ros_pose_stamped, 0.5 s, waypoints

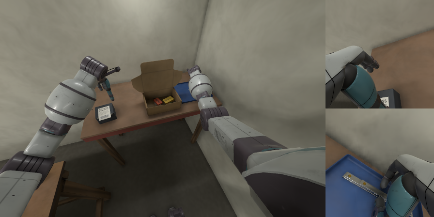R 842 -605 7, 1 -7 -100, 4 -100 7, 14, tips 24 34 133, 26 82 135, 9 54 93. L 779 168 195, 0 0 -100, -90 -43 0, 119, tips 21 14 152, 30 -130 154, 6 -130 154. Base. Camera 141 -21 664, 64 -19 -75, -28 -96 0
right_pose: {position: {x: 0.8417, y: -0.6053, z: 0.0068}, orientation: {x: 0.999, y: 0.022, z: 0.004, w: 0.033}}
right_gripper: {position: 0.0138}
right_thumb: {thumb_x: 0.0241, thumb_y: 0.0339, thumb_z: 0.1334}
right_index: {index_x: 0.0259, index_y: 0.0817, index_z: 0.1351}
right_middle: {middle_x: 0.0086, middle_y: 0.0544, middle_z: 0.0932}
left_pose: {position: {x: 0.7786, y: 0.1678, z: 0.1955}, orientation: {x: -0.844, y: 0.536, z: -0.001, w: 0.001}}
left_gripper: {position: 0.1190}
left_thumb: {thumb_x: 0.0214, thumb_y: 0.0135, thumb_z: 0.1519}
left_index: {index_x: 0.0299, index_y: -0.1296, index_z: 0.1536}
left_middle: {middle_x: 0.0058, middle_y: -0.1301, middle_z: 0.1545}
base: {forward: 0.0000, left: 0.0000, turn_left: 0.000}

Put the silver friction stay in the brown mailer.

right_pose: {position: {x: 0.8414, y: -0.6061, z: 0.0018}, orientation: {x: 0.999, y: 0.022, z: 0.003, w: 0.030}}
right_gripper: {position: 0.0108}
right_thumb: {thumb_x: 0.0240, thumb_y: 0.0376, thumb_z: 0.1330}
right_index: {index_x: 0.0259, index_y: 0.0790, index_z: 0.1347}
right_middle: {middle_x: 0.0086, middle_y: 0.0544, middle_z: 0.0935}
left_pose: {position: {x: 0.7792, y: 0.1667, z: 0.1945}, orientation: {x: -0.844, y: 0.536, z: -0.001, w: 0.001}}
base: {forward: 0.0000, left: 0.0001, turn_left: 0.000}
